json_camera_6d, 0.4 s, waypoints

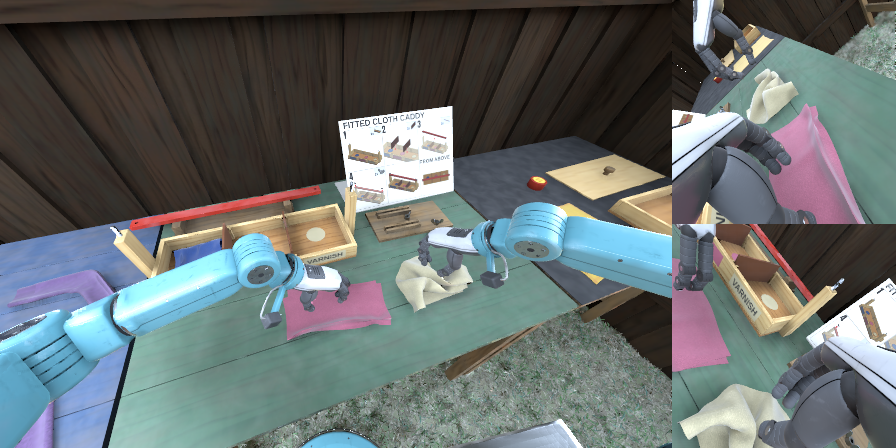R 225 96 554, 0 70 71, -61 -56 55, 25, tips 15 27 124, 21 67 125, 4 67 125. L -24 178 548, 2 70 71, -93 27 -24, 53, tips 15 -13 124, 21 -81 125, 4 -81 125. Base. Head -10 45. Camera 1374, 0 -70 -71
{"right": {"position": [0.225, 0.096, 0.554], "rotation": [-0.790, 0.436, -0.430, -0.613, -0.564, 0.554], "gripper": 0.025, "thumb": [0.015, 0.027, 0.124], "index": [0.021, 0.067, 0.125], "middle": [0.004, 0.067, 0.125]}, "left": {"position": [-0.024, 0.178, 0.548], "rotation": [0.357, 0.660, -0.661, -0.934, 0.269, -0.236], "gripper": 0.053, "thumb": [0.015, -0.013, 0.124], "index": [0.021, -0.081, 0.125], "middle": [0.004, -0.081, 0.125]}, "base": [0.000, 0.000, 0.000], "head": [-0.170, 0.789]}

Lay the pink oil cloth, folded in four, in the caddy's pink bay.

{"right": {"position": [0.225, 0.097, 0.554], "rotation": [-0.795, 0.430, -0.429, -0.607, -0.567, 0.557], "gripper": 0.025, "thumb": [0.015, 0.026, 0.124], "index": [0.021, 0.067, 0.125], "middle": [0.004, 0.067, 0.125]}, "left": {"position": [-0.018, 0.175, 0.552], "rotation": [0.227, 0.691, -0.687, -0.974, 0.160, -0.161], "gripper": 0.053, "thumb": [0.015, -0.013, 0.124], "index": [0.021, -0.081, 0.125], "middle": [0.004, -0.081, 0.125]}, "base": [0.000, 0.001, 0.000], "head": [-0.169, 0.790]}
